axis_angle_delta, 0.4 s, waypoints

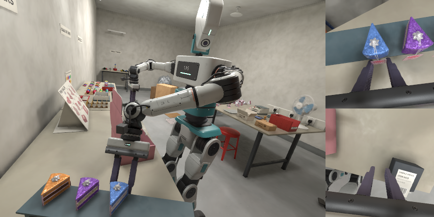R 350 -333 900, 0 0 -100, -4 -100 0, 29. L 613 386 843, 26 42 -87, 85 -52 0, 37. Base. Camera 713 723 1236, -50 -82 -29, -87 48 13

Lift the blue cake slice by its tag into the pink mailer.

right position: 0.0 0.0 0.0
left position: -0.2 -0.2 0.3; rotation: -0.86 0.51 0.00 3.8; gripper: 3.6
base: 0.0 0.0 0.0
